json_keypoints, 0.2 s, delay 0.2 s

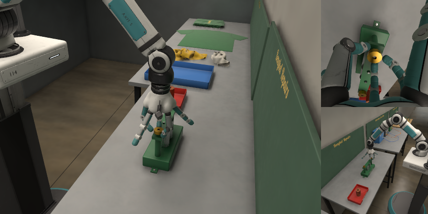R 619 95 155, -1 0 -100, -85 53 1, 38, tips 0 -27 146, 112 -36 130, 15 22 147, -16 22 146, -112 -36 130. Base. Camera 909 -592 676, -33 80 -50, 92 40 3
{"arm": {"points": [620.0, 95.6, 275.5, 643.6, 79.6, 155.3, 594.4, 110.7, 155.6], "thumb": [0.0, -27.2, 146.3], "index": [111.8, -36.3, 130.2], "middle": [15.5, 21.7, 146.5], "ring": [-16.3, 22.0, 146.2], "little": [-111.6, -36.0, 130.5]}, "base": [0.0, 0.0, 0.000]}

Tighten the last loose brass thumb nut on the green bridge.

{"arm": {"points": [619.8, 95.8, 275.5, 642.6, 93.8, 155.5, 596.5, 96.6, 155.6], "thumb": [0.0, -20.7, 146.3], "index": [113.2, -36.6, 128.7], "middle": [12.5, 17.8, 146.5], "ring": [-12.1, 16.7, 146.3], "little": [-112.6, -36.9, 129.5]}}
